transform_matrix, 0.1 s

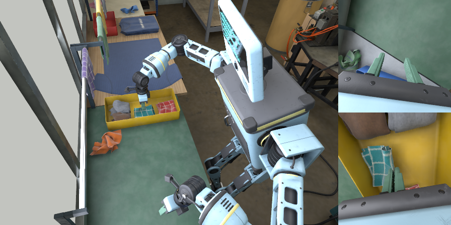R 493 -383 64, 2 8 -100, 1 -100 -8, 3. L 486 277 163, 38 -8 -92, -90 -25 -35, 49. Base. Camera 564 574 1086, -16 -64 -75, -97 22 2
right matrix: 1.000 0.015 0.015 0.493 0.014 -0.997 0.080 -0.383 0.016 -0.080 -0.997 0.064; gripper: 0.003
left matrix: 0.207 -0.903 0.376 0.486 -0.964 -0.253 -0.078 0.277 0.166 -0.347 -0.923 0.163; gripper: 0.049
base: 0.000 0.000 0.000

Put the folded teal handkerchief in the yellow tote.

right matrix: 1.000 0.010 0.015 0.493 0.009 -0.998 0.058 -0.403 0.015 -0.058 -0.998 0.051; gripper: 0.006
